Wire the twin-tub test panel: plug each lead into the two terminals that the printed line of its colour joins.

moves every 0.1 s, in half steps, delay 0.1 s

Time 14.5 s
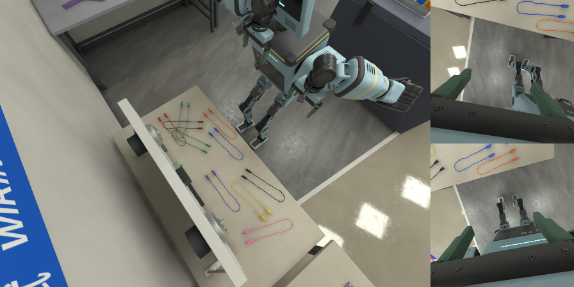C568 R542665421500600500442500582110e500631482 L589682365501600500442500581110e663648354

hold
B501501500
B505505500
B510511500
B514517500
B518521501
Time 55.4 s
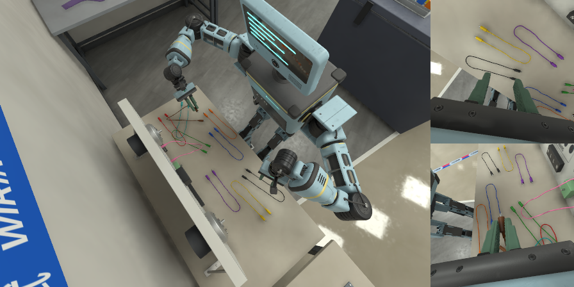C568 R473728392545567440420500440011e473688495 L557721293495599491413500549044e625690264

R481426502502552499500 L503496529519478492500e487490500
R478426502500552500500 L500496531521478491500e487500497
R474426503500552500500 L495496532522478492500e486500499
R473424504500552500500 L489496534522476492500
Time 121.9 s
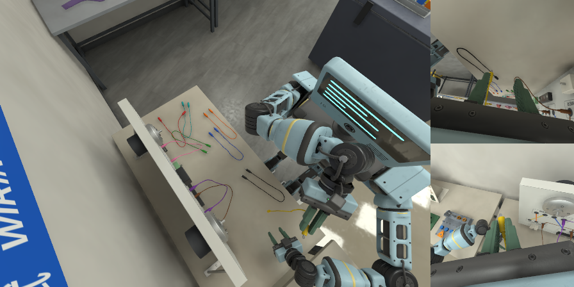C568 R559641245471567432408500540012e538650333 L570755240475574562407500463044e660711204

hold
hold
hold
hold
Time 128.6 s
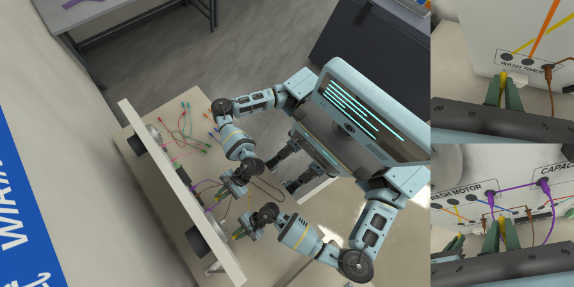C568 R502716274440567456440500580012e508697368 L523751235441567455440500580011e617696217

L472502482
L473502483
L481500487
L485500489
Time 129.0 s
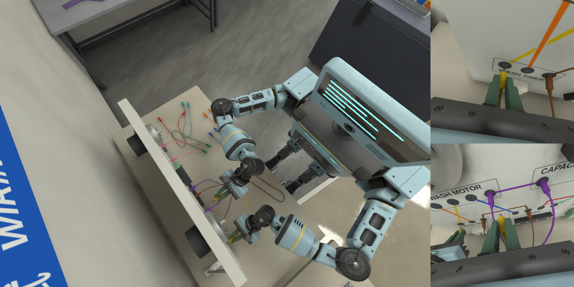C568 R502716274440567456440500580012e508697368 L518752231441567455440500580011e615696218

L485500489e494494505
L485500489
L483500486
L484500487
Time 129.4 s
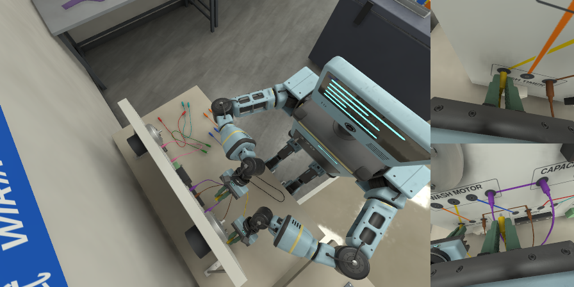C568 R502716274440567455440500580012e508697368 L516752230441567456440500580011e614696219

hold
hold
L497500497
L501500502
L503500503
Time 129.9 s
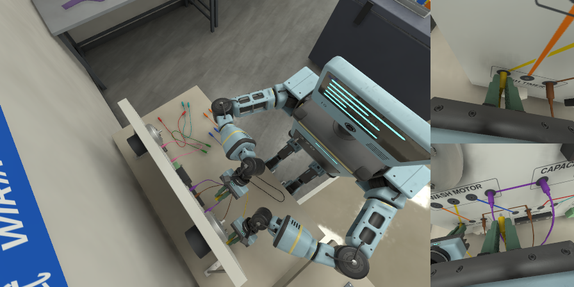C568 R502716274440567456440500580012e508697368 L515752229441567456440500580011e614696219

hold
hold
hold
L503500503500500500519
hold
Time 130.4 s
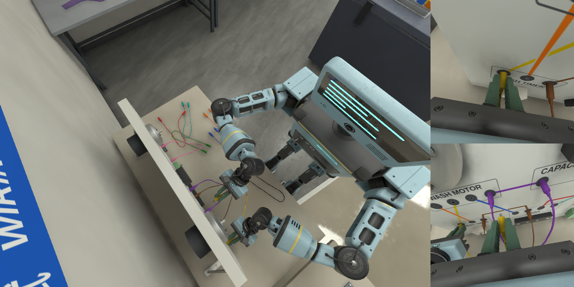C568 R502716274440567456440500580012e508697368 L515752229441567455440500580011e614696219

hold
hold
L511490504
L529470513
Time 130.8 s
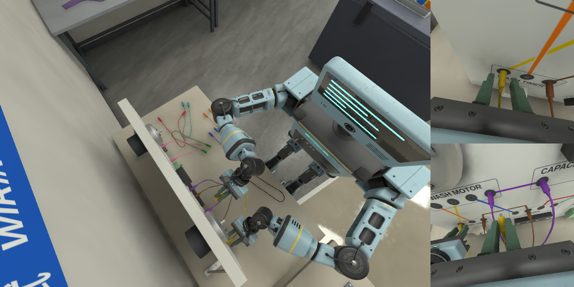C568 R502716274440567456440500580012e508697368 L516752230441567455440500580030e614696219

L551450515502500499500e531464475
L573442510505500493500
L588442497508498488500
L595446487510496487500
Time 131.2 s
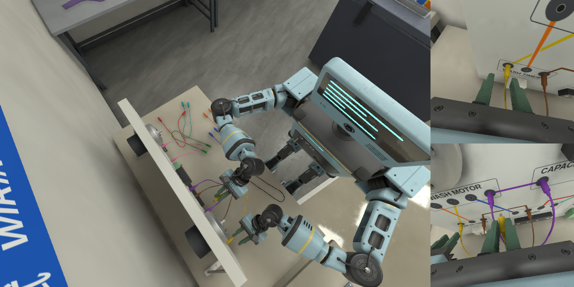C568 R502716274441567456440500580012e508697368 L526742232442569456440500580030e621690214

L598456481511496485500e574464468
L603464480510496484500e581466470
L606470481511496485500e583476476
L607476482511496485500e590482478
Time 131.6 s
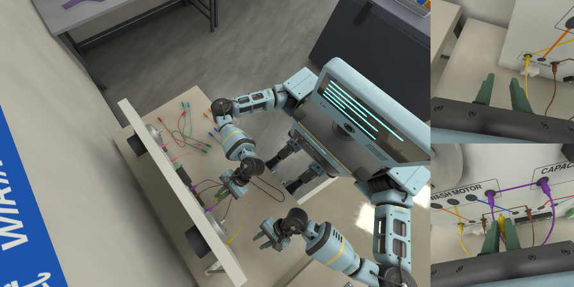C568 R502716274440567455440500580012e508697368 L548732229450577461438500578030e638682206

R502500496 L608480484511496485500e594486482
R507500489 L609482485510496487500e596490488
R518502472 L609484488510496487500
R534500444 L609488491510496487500
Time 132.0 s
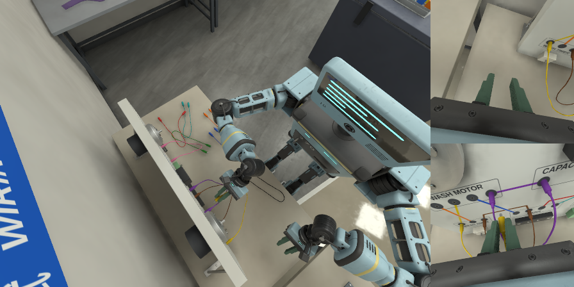C568 R502716273440567456440500580012e509697367 L571727225459585466435500576030e658679202

R542500419e527492416 L600490490510498490500
R543500408e535488410 L589494492510498490500
R532498419 L573496492506498492500
R512498441 L552496491
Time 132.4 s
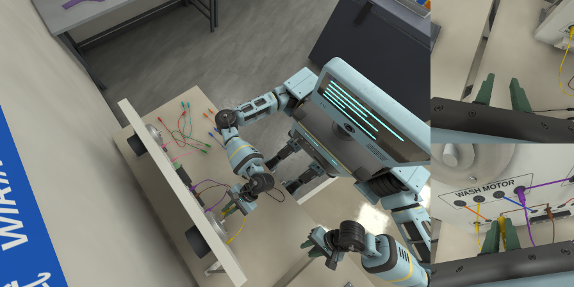C568 R511717257440567456440500580012e514696350 L593724223467590471434500575030e679680203

R499500464 L531498493
L512500495
R499500498
L500500500
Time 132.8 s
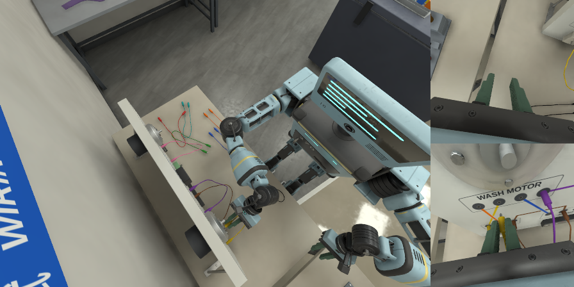C568 R512716248440567456440500580012e518695343 L601724222468591472434500575030e688682205

hold
hold
hold
hold
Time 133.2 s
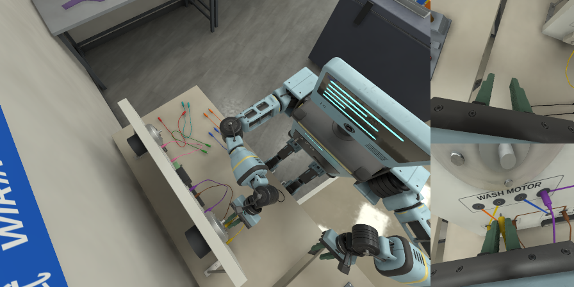C568 R512716248440567456440500580012e518695343 L601724222468591472434500575030e688682205

R485500489
R472500479
R475500479
R481500487
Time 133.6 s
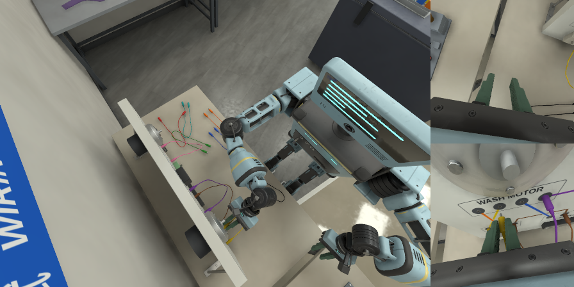C568 R509717246441567456440500580012e519695342 L601724222468591472434500575030e688682205

R485500489
R485500489
R484498487
R480500482
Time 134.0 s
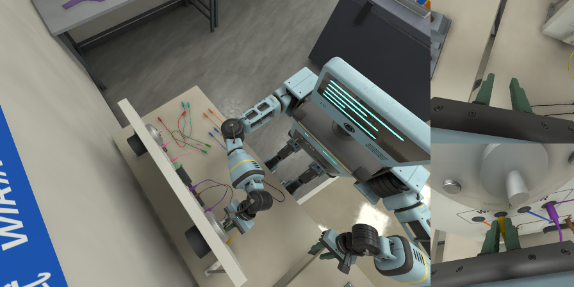C568 R506717244441568456440499580012e520695340 L601724222468591472434500575030e688682205

R482500484
R484500487
hold
hold
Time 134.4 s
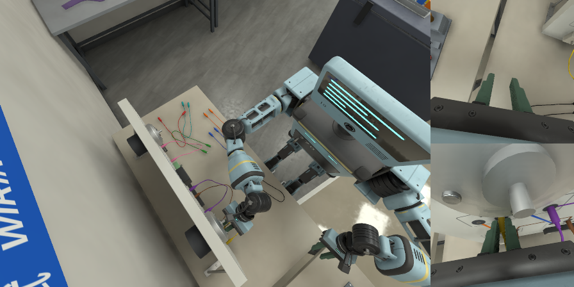C568 R505717243441568457440499580012e520695339 L601723222468590472434500575030e688682205

R496500495
R503500500e495496509
R504500502
hold
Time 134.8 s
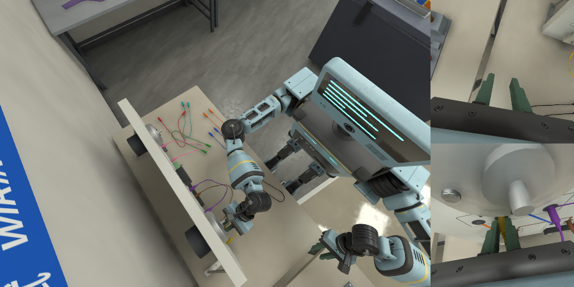C568 R505717243440567456440499580012e520694340 L601724222468591472434500575030e688682205

hold
hold
R503498500500500500518
hold
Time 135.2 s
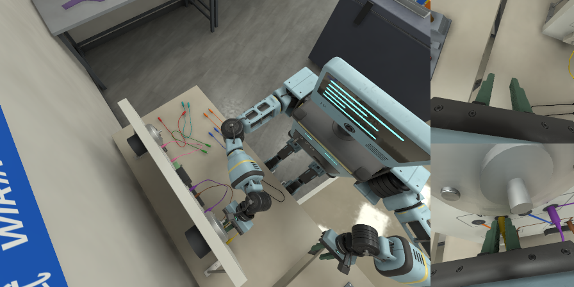C568 R505717243440567456440500580012e520694340 L601724222468591472434500575030e688682205

hold
hold
R503498503
R514484517
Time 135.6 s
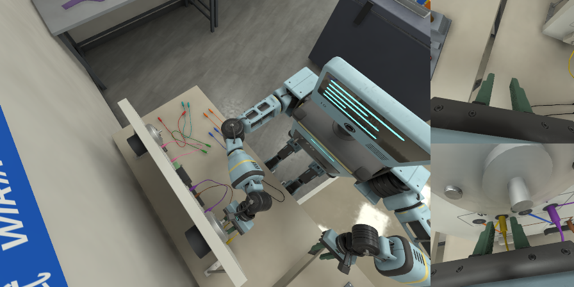C568 R505716243440567456440500580030e520694340 L601724222468591472434500575030e688682205

R525468537
R523462566503502495500
R514470589507502489500
R503484601508502488500e466492569
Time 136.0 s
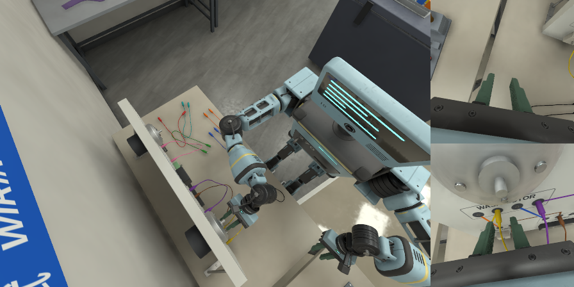C568 R509711251441568456440500580030e517692345 L601724222468591472434500575030e688682205

R495500605510504490500e467498573
R494510606511504488500e471506578
R494516606510504487500e476512581
R492516607508504488500e480512586
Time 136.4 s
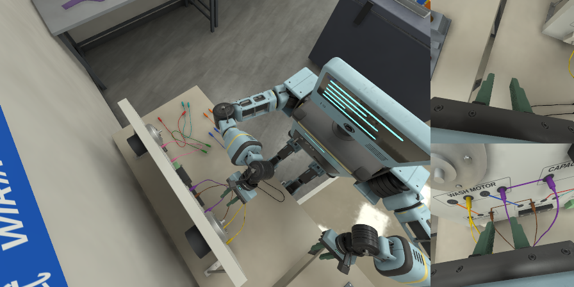C568 R510709273446575462442500581030e510692361 L601724222468591472434500575030e688682205

R494522606510504487500e482500592
R498526605510504487500e487488598
R498522605508504488500e496494599
R501524605508502488500e503506596
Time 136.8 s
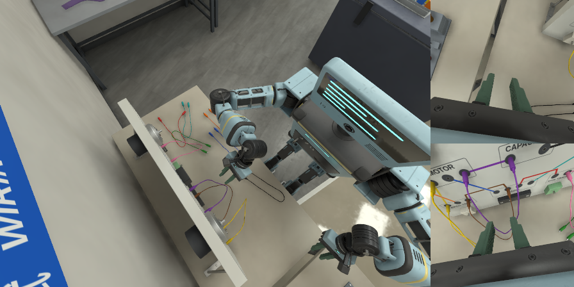C568 R509713296452582468444500583030e506692381 L601724222468591472434500575030e688682205

R502526604508502488500e509508599
R504528603508504491500e514506599
R507524600508504491500
R509524599508502488500
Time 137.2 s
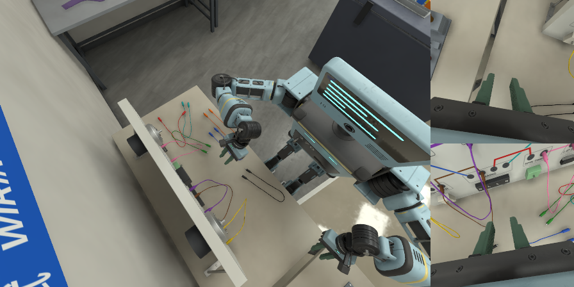C568 R509719320458587473446500584030e508693404 L601724222468591472434500575030e688682205

R508522595507502489500
R503516573
R497508549
R496504524
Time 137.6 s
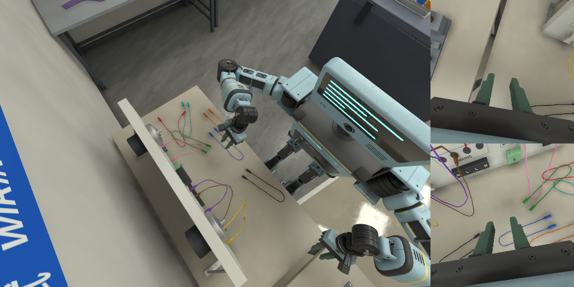C568 R511723339464590477447500585030e516693424 L601724222468591472434500575030e688682205

hold
hold
hold
hold
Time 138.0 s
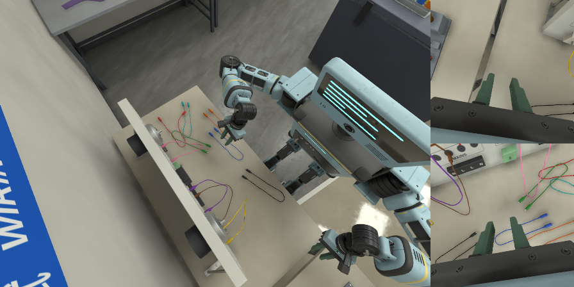C568 R511724342464590477447500585030e518693428 L601724222468591472434500575030e688682205

B500497500
B501491500
B501486500
B501481500
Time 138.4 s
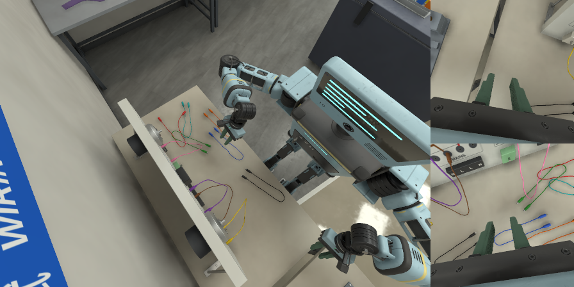C568 R509723344463590478447500585030e517693429 L600724223468591472434500575030e687682206

B501476499
B501472499
B501468500
B501466500
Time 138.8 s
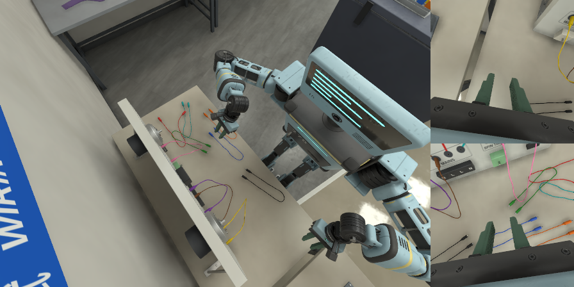C568 R502724353464590478447500585030e510693437 L592724232468591472434500575030e680682214

B501465500
B501465499
B501466499
B501468500
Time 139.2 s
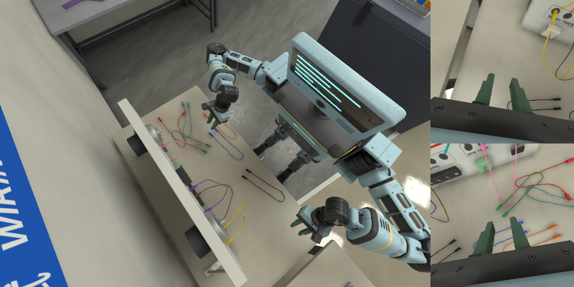C568 R492724365464590478447500585030e501693450 L582724245468591472434500575030e670682226

B501470500
B501473500
B501477499
B501481500
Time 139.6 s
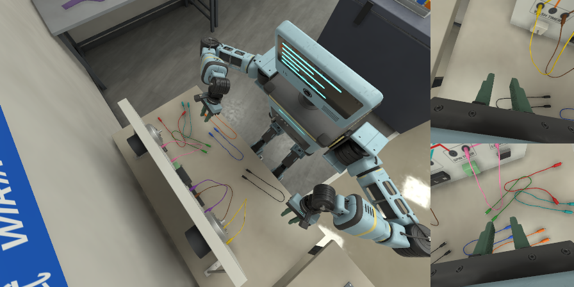C568 R484724376464590477447500585030e493693460 L574724255468591472434500575030e662682236

B501487500
B500493500
hold
hold
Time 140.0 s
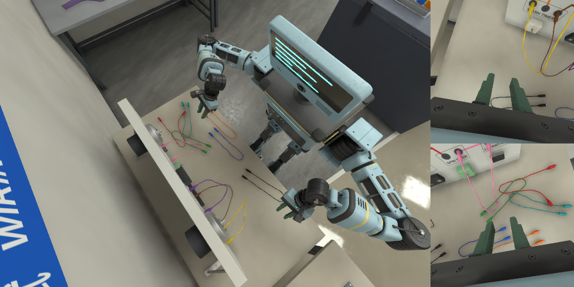C568 R481724380464590477447500585030e489693465 L571724259468591472434500575030e658682241

hold
hold
hold
hold
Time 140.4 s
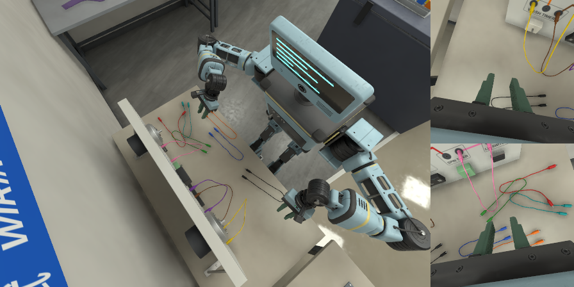C568 R481724379464590478447500585030e489693465 L571724258468591472434500575030e658682241

hold
L479498515500504500500
L455498534498512501500
L436504548497522503500
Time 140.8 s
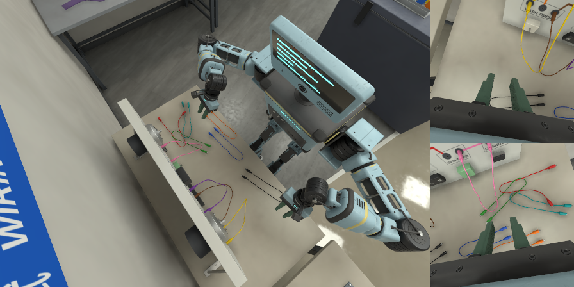C568 R481724379463590478447500585030e489693465 L566723262467590473437500578030e652681240

L425508556497530505500
L422512566497534505500e414490493
L425516569497534505500e415490497
L427516572498534507500
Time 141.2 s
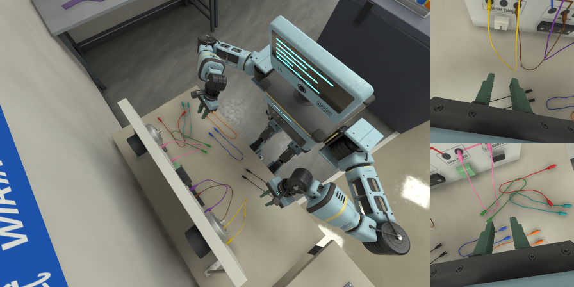C568 R481724379464590478447500585030e489693465 L552726274459589479455500589030e638679238

L430518575499534506500
L434518580499534506500
L435520582499532506500e414506518
L439522586499532506500
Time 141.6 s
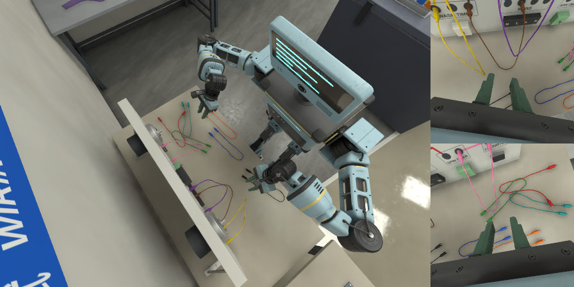C568 R481724379464590478447500585030e489693465 L536730291451587490479500598030e618680240

L443522588499532506500
L446524588499532506500
L449522589501532507500e427516534
L454526592501532507500e430516537
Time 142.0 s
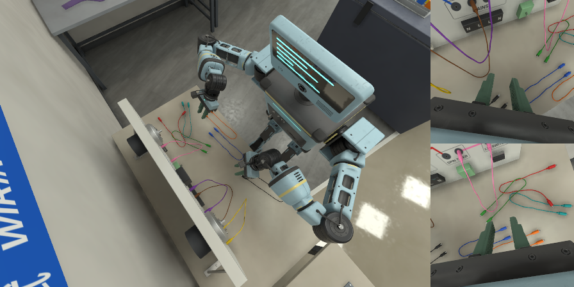C568 R481724379464590478447500585030e489693465 L524735311447584502504500600030e600683246

L456526595501532507500e432520540
L459528595502532506500e436524545
L462528596502532506500e440524547
L466530598502532506500e442528550
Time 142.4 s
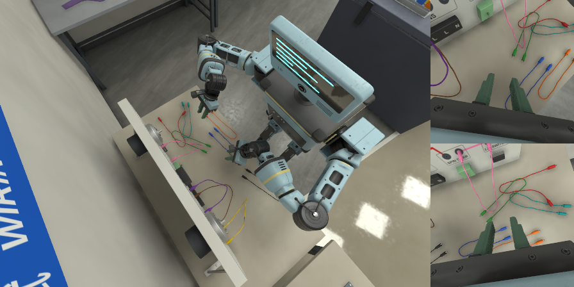C568 R481724379463590478447500585030e489693465 L514741332445582516528500596030e584687255

L472532598502532506500e447530552
L475534598502532506500e451528553
L480538599504532505500e453530559
L485540598504532505500
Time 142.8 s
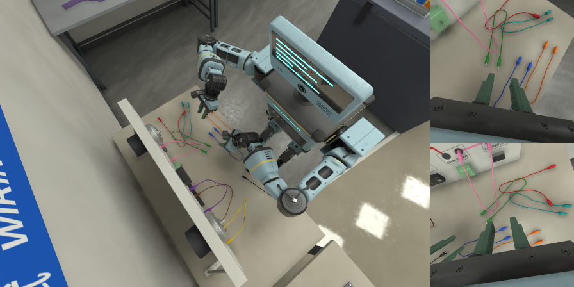C568 R481724379464590478447500585030e489693465 L508748354447579531551500586030e572694267

L488542595504530505500
L493552589503526503500
L494556578503522503500
L496552552503514503500
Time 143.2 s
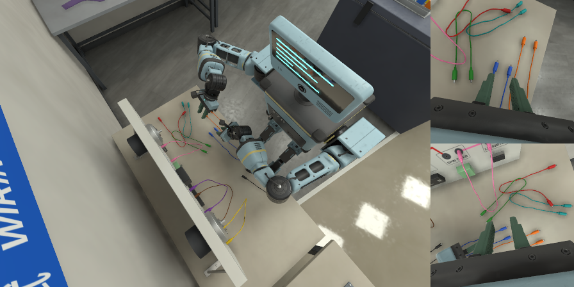C568 R481724379464590478447500585030e489693465 L506761377454577544569500572030e562704283

L496540527e493522524
L499522508e496508511
hold
L500502497
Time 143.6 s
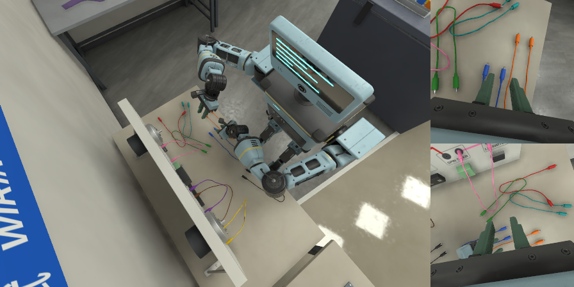C568 R481724379464590478447500585030e489693465 L505766381454576546571500570030e562707287

L499500498
L497504503500500500494
L484518515507500505500
L472536528513502513500
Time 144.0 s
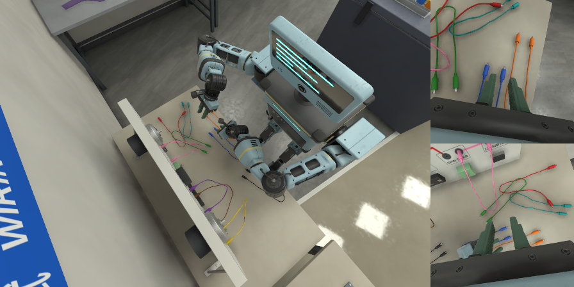C568 R481724379464590478447500585030e489693465 L504767381454576546571500571024e561707287

L474556529514502514500
L482568522510502510500
L489560512505500506500
L495540504503500503500
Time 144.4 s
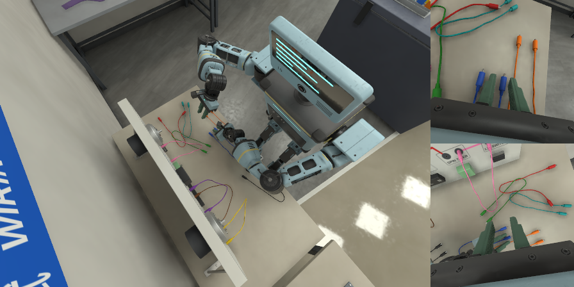C568 R481724379464590478447500585030e489693465 L500780386449568553572500570024e564720292

L500520500
L500506500
hold
hold
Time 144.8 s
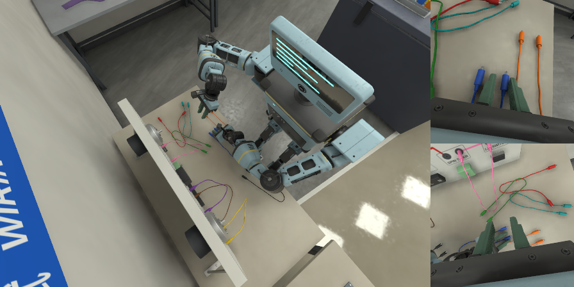C568 R481724379463590478447500585030e489693465 L499783387448566554572500569024e565725293

L500504500499500498476
hold
L500504500
hold
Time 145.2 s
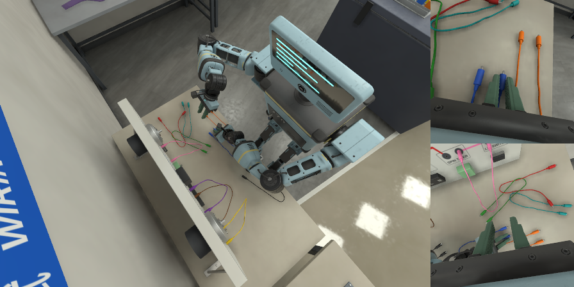C568 R481724379464590478447500585030e489693465 L500783387448567554572500569012e565724293

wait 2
R500498500500500500504 L500474497
R500496500500500500507 L499442496500498500500e490460485
R498496501502504496500 L497412490500492500500e488448479
R499500506504510492504 L496400483500486500500e491452476
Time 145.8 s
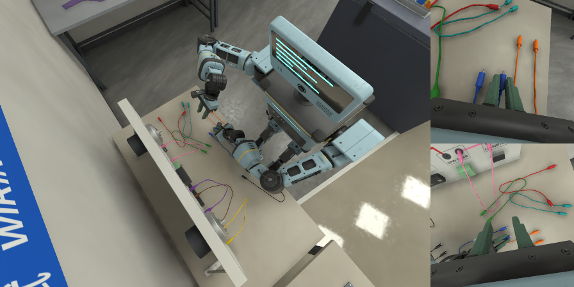C568 R481723379464590478447500585037e489693465 L499777386448567553572500570012e564720291

R500504513509518485500 L494400477500478500500e494460479
R500504518510524481503 L492402471500472500500e496462485
R504508517511526478500 L491408464500468500500e495464488
R508510516511526476500 L491410461500466500500e494464489
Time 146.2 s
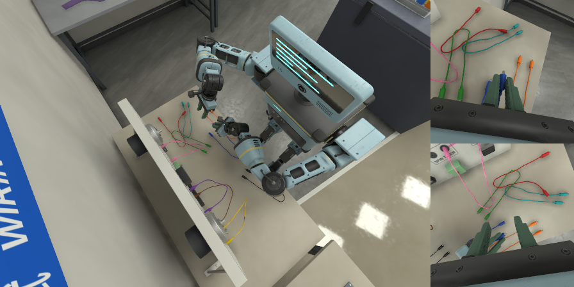C568 R481724382471595486459500591044e487692463 L498755381440567544559500580012e563711287

R509510514510526474500 L494416458500464500500e494462492
R510506510508528475500 L496416454500464500500
R512508505505528475500 L499420452498466501500
R513510500504526473500 L502422449498466501500
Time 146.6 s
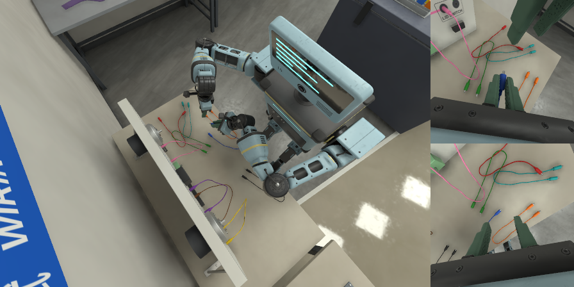C568 R483726385488599497478500598044e486693459 L497735372431567527536500593012e562702284

R515510496503526475500 L504420445500466500500
R514510491501526476500 L507420442500466500500e501448492
R514510489500528474500 L509418441500466500500e502442490
R516510485500528474500 L510416440499468498500
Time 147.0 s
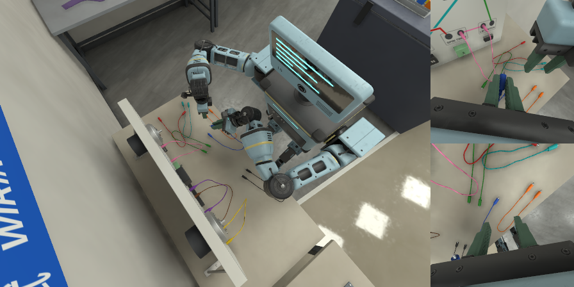C568 R486728384507600500499500600044e485695458 L497718359426567508511500599012e562693282

R515512480497526474500 L512414439499474498500
R513510474495526475500 L509410438500480500500
R510510471495526475500 L506410441500488500500
R509512467494526474500 L506408444e526452471
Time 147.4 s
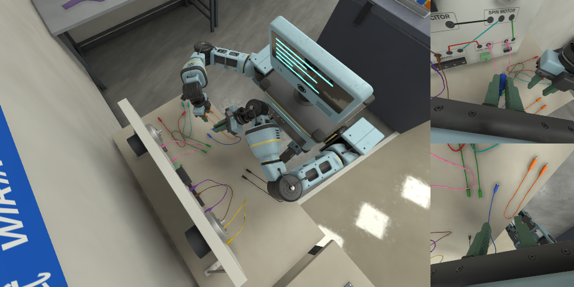C568 R489730380527596494520500598044e484697456 L500698346426567493490500600012e564681279

R508512462491526474500 L504406445e528452472
R505512459491528476500 L502404449e526452478
R503514456489528478500 L502402455e524452485
R500516453488526476500 L502400462e520448496
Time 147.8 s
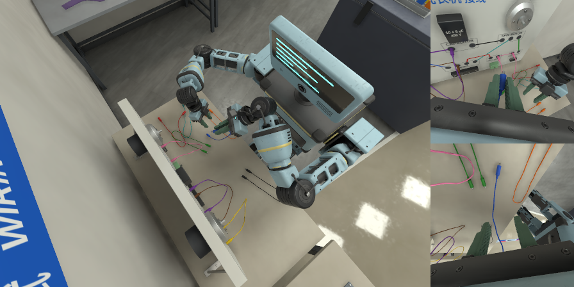C568 R491733371542589482540500592044e484700455 L501678334426567492489500599012e569671274

R498516450487526477500 L501400473
R498520447486526480500 L500410482
R498524447489520486500 L501420492
R502530449492512491500 L500434500
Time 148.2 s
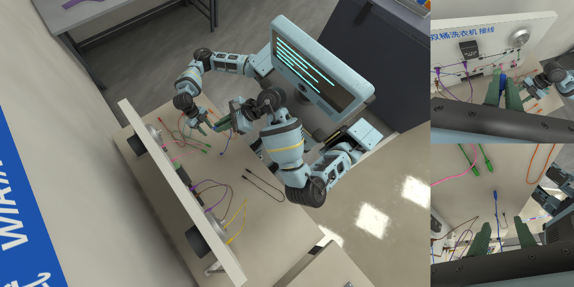C568 R491737360551578464557500582044e484705453 L501656327427567492489500599012e573660274

R509538451496506495500 L500448500
R515540452 L500460500
R520542452 L500474500
R524542454 L500484500
